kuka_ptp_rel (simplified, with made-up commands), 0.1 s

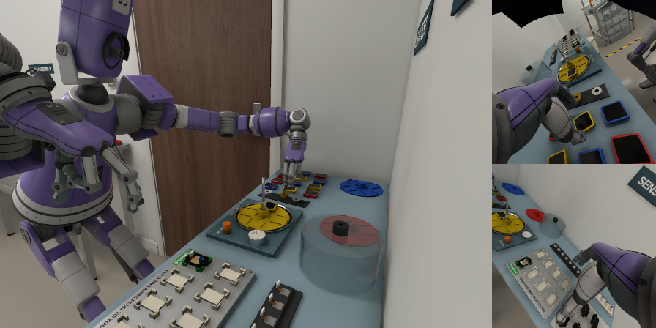R joints 97 65 -28 128 82 -97 33, 447 -230 1033, -1 0 -100, 94 35 0, 96, tips 15 -12 123, 24 105 124, 6 106 125, -10 40 67. L joints 86 62 -40 66 105 -92 -79, 517 404 848, 0 -1 -100, -21 98 -1, 55, tips 15 -11 124, 24 -82 125, 6 -82 125, -10 -40 66. Torso joints 328. Base. Camera 798 -422 1193, -46 83 -31, 88 48 -2

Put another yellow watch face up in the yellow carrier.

R: PTP_REL {A1 -0.23, A2 0.07, A3 -0.03, A4 0.11, A5 -0.10, A6 0.16, A7 0.02}
L: PTP_REL {A1 -0.73, A2 0.73, A3 -1.75, A4 0.53, A5 0.89, A6 2.29, A7 -0.56}
L: GRIP(48.5)
L: SET_thumb({thumb_x 0.0, thumb_y -5.0, thumb_z 0.0})
L: SET_index({index_x 0.1, index_y 4.7, index_z 0.1})
L: SET_middle({middle_x 0.0, middle_y 4.2, middle_z 0.0})
SET_torso({t1 1.2})
